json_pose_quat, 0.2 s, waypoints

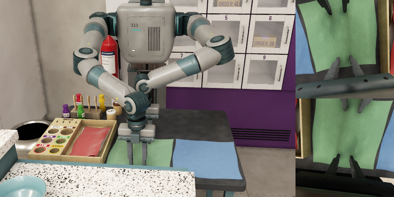R 748 -20 13, 0 0 -100, 10 99 0, 38. L 574 -2 13, 1 0 -100, -10 -100 0, 38. Base. Camera 1724 41 731, -91 -2 -41, -2 100 -1
{"right": {"position": [0.748, -0.020, 0.013], "rotation": [0.000, -0.051, -0.999, -0.001], "gripper": 0.038}, "left": {"position": [0.574, -0.002, 0.013], "rotation": [0.001, -0.999, 0.050, -0.004], "gripper": 0.038}, "base": [0.000, 0.000, 0.000]}

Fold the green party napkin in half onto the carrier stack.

{"right": {"position": [0.748, -0.020, 0.009], "rotation": [0.001, -0.050, -0.999, -0.002]}, "left": {"position": [0.574, -0.002, 0.009], "rotation": [0.002, -0.999, 0.050, -0.003]}}
